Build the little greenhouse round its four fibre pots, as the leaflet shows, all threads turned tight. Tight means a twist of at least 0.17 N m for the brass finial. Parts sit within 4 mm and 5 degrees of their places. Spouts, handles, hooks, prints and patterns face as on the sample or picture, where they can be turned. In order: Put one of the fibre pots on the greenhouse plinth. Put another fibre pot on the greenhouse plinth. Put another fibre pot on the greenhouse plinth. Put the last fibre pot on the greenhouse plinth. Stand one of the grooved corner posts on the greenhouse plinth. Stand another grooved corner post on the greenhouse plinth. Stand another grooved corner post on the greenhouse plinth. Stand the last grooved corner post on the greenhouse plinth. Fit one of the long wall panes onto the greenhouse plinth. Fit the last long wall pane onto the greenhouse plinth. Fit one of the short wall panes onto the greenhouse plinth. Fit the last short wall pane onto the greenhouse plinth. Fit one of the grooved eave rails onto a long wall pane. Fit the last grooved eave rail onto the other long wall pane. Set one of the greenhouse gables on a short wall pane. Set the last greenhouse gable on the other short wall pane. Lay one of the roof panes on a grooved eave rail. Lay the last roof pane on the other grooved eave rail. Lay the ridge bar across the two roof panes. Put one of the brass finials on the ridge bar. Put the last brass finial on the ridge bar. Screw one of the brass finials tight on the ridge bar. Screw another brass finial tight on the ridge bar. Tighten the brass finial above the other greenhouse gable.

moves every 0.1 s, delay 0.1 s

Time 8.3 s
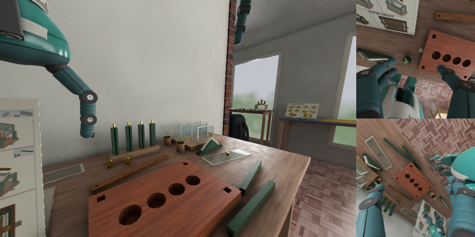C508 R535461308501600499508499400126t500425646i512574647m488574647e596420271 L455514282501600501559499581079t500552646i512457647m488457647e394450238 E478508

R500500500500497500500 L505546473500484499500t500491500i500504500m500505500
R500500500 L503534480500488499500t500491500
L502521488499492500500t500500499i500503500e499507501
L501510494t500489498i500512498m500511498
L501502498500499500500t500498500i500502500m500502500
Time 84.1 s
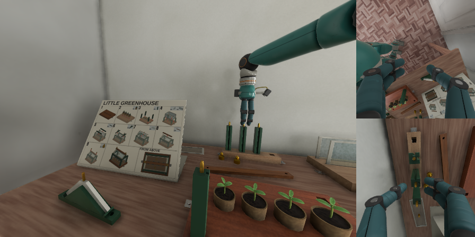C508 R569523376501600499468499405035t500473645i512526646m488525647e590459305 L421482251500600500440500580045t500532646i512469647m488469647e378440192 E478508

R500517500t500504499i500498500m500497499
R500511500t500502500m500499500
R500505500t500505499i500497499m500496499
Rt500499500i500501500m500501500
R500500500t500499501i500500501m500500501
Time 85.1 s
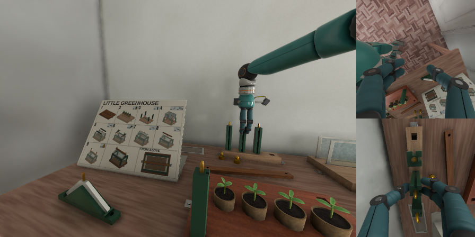C508 R569529376500600499469500405019t500482645i512518646m488518646e590462305 L421482251500600500440500580045t500532646i512469647m488469647e378440192 E478508

Rt500517493i500487496m500486495
Rt500527486i500478491m500477491
Rt500530484i500476490m500475490
hold
Rt500527486i500479491m500478491
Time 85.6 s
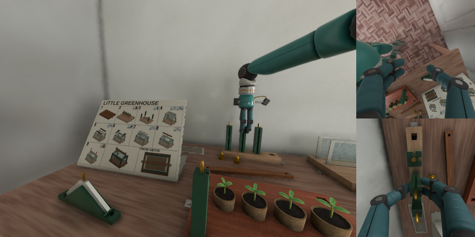C508 R569529376500600499469499405016t500483644i512517646m488516646e590462305 L421482251500600500440500580045t500532646i512469647m488469647e378440192 E478508

Rt500521490i500483493m500483493
Rt500520491i500484494
hold
Rt500516493i500488495m500487495
Rt500506498i500496499m500496499
Rt500499500i500501500m500501500
Rt500498500i500502500m500502500
Ri500501500
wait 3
R499500500t500502500i500499500m500499500
Rt500502499
R499500501t500499500i500497500m500497500
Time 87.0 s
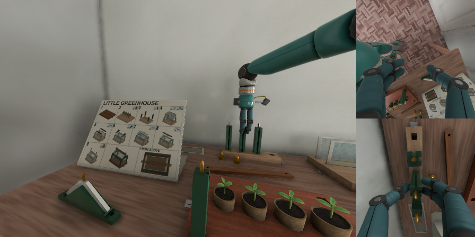C508 R569529376500600499469500405021t500481645i512519646m488519646e590462305 L421482251500600500440500580045t500532646i512469647m488469647e378440192 E478508

Ri500501500m500496500
Rt500504499i500497499m500497499
Rt500518493i500488495m500489495
Rt500528486i500479491m500481491
Rt500529484i500477490m500478490
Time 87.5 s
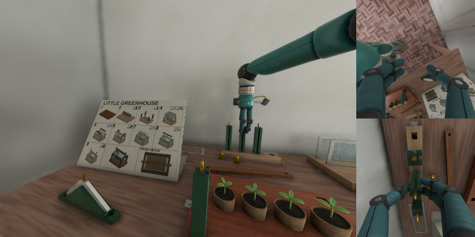C508 R569529376500600499469500405016t500483644i512517645m488516646e590462305 L421482251500600500440500580045t500532646i512469647m488469647e378440192 E478508

Rt500523489i500481493m500481493
Rt500521490i500483494
Rt500524488i500482493m500479491
Rt500527485i500479491m500476489
hold
R499499500
R499496500
R499490500e500492499
R499478500e499487498
R497467498t500527485i500486494m500472487e500484497
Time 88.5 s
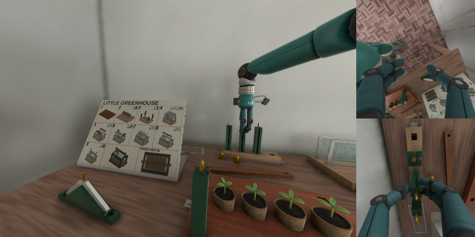C508 R569528376501600499470499405011t500485643i512510644m488518646e590461305 L421481251500600500440500580045t500532646i512469647m488469647e378440192 E478508

R491464492t500523488i500501502m500466484e503482494
R484473484499501500500t500518491i500505504m500467484
R472482475t500512495i500509505m500476490
R463494465t500509497i500510504m500479492
R456500459t500508497m500480492e510488491
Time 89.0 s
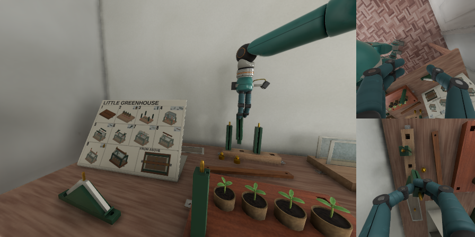C508 R559513367500600499469499405006t500490642i512506643m488521648e595451300 L421482251500600500440500580045t500532646i512469647m488469647e378440192 E478508

R453503458t500510496i500501500m500474489e504489494
R452505457i500491496m500475489e498492498
R452507456t500513494i500489495m500474489e494495501
R452505457t500513494i500492496m500475489e489494503
R456507460i500499500m500474489e485496505
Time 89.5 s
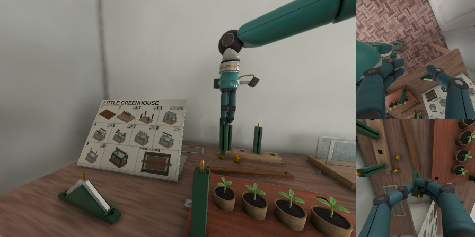C508 R536514346500600500469500405006t500488643i512504642m488520647e594447299 L421482251500600500440500580045t500532646i512469647m488469647e378440192 E478508

R463510467t500512495i500502501m500476490e485499506
R473513476e487501506
R485515486t500511495i500502501m500478491
R494510495t500510495i500502501
R499505499m500477490
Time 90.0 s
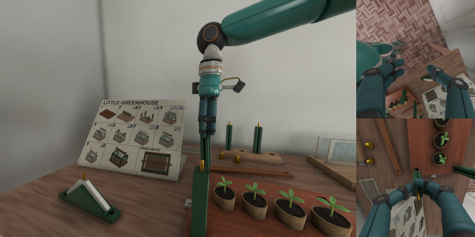C508 R519520329501600499469500405007t500488643i512504642m488520647e587446303 L421481251500600500440500580045t500532646i512469647m488469647e378440192 E478508

Rt500510496m500476490
hold
hold
R502500501500497501500t500512495
R503499501499492502500
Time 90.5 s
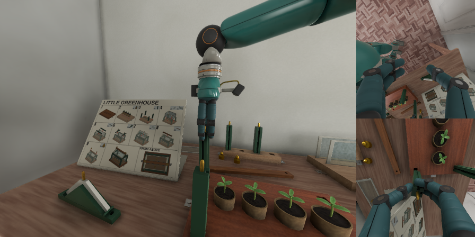C508 R519522329500600499469499405008t500487644i512505643m488519647e587447303 L421481251500600500440500580045t500532646i512469647m488469647e378440192 E478508

R505498501498487502500
R506498502498483503500t500511495m500478490
R506499502499485502500
R505499501499490501500
R502499500499495501500
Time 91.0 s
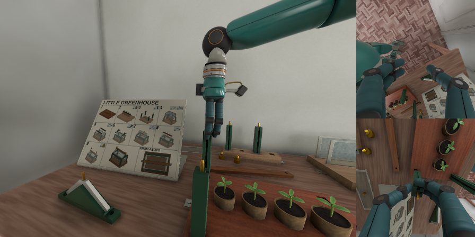C508 R521521330497600496493496400008t500487644i512505643m488519647e591449302 L421481251500600500440500580045t500532646i512469647m488469647e378440192 E478508

hold
hold
R500500500501500500500
R500500499502501499500
R500500499502501499500
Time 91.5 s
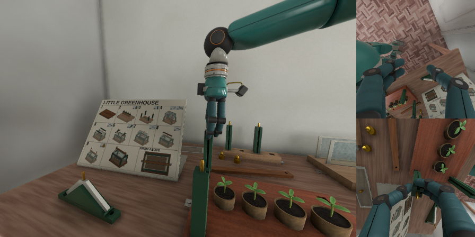C508 R522521330496600496496496400008t500487644i512505643m488519647e591449302 L421481251500600500440500580045t500532646i512469647m488469647e378440192 E478508

R500501499502501499500
R500504499502500499500
R500507499t500515493i500498499m500475488
R500509500t500523487i500492496m500469483
R500511500t500524487i500491496m500468483e498501501
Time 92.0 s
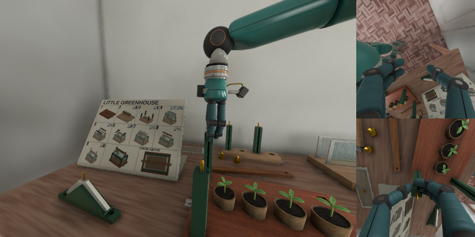C508 R522522330498600499495499400008t500487644i512505643m488518647e591449302 L421481251500600500440500580045t500532646i512469647m488469647e378440192 E478508

R500511500t500525486i500492497m500466482
R501510500t500524487i500496499m500465482
hold
hold
R501506500
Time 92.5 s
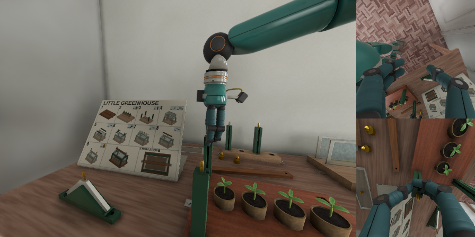C508 R522525330497600499495499400004t500489643i512501641m488519646e591449302 L421482251500600500440500580045t500532646i512469647m488469647e378440192 E478508

hold
R501506500
R501508500i500498499m500464481
R501511500
R501513500
R501512500
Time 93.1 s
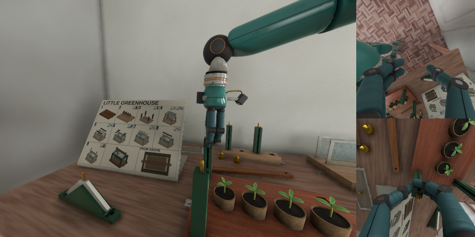C508 R521527330497600499495499400004t500489643i512501641m488519646e591450302 L421482251500600500440500580045t500532646i512469647m488469647e378440192 E478508

R501510500
hold
Ri500499500m500465481
hold
R501507500t500521489i500501501m500469485
R501503500t500516493i500505503m500473488
R501499500t500510497i500506503m500481493
R499499499t500503499i500501500m500493498
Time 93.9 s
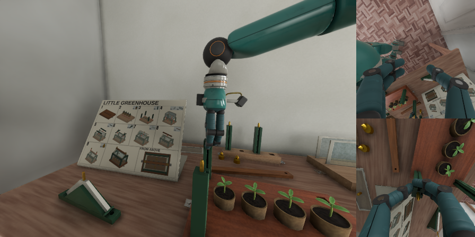C508 R521527330497600499495499400005t500488643i512503643m488519646e591451303 L421482251500600500440500580045t500532646i512469647m488469647e378440192 E478508

R497499498t500500499i500497498m500501500
R496500497t500499499i500498498m500502500
R496500498t500498499i500501499m500503500
R497500499t500497500i500503500m500503500
Rt500490501i500518503m500507500
